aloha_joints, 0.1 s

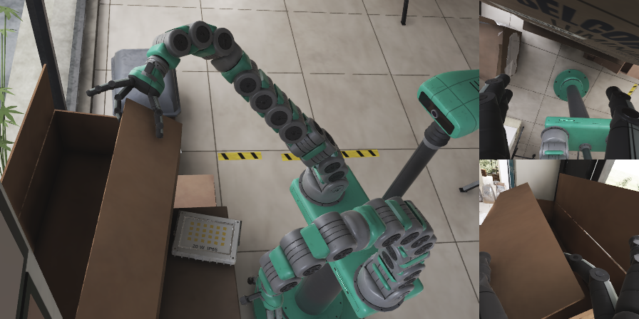R joints 3 15 11 0 50 30 28, 789 -248 1494, 72 65 -22, 69 -67 27, 126, tips 0 -97 132, 12 94 136, -12 2 143. L joints 2 6 -1 15 3 34 89, 559 214 1161, 0 0 -100, 0 -100 0, 126, tips 0 75 145, 12 -74 147, -12 -74 147. Camera 962 551 2471, -33 -49 -81, -91 39 14
[0.043, 0.103, -0.026, 0.269, 0.050, 0.586, 1.553, 1.00, 0.000, 0.075, 0.145, 0.012, -0.074, 0.147, -0.012, -0.074, 0.147, 0.058, 0.255, 0.200, -0.003, 0.869, 0.519, 0.486, 1.00, 0.000, -0.097, 0.132, 0.012, 0.094, 0.136, -0.012, 0.002, 0.143]

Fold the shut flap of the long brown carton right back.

[0.043, 0.103, -0.026, 0.269, 0.050, 0.586, 1.553, 1.00, 0.000, 0.075, 0.145, 0.012, -0.074, 0.147, -0.012, -0.074, 0.147, 0.061, 0.228, 0.181, 0.019, 0.789, 0.499, 0.461, 1.00, 0.000, -0.097, 0.132, 0.012, 0.095, 0.135, -0.012, 0.002, 0.143]
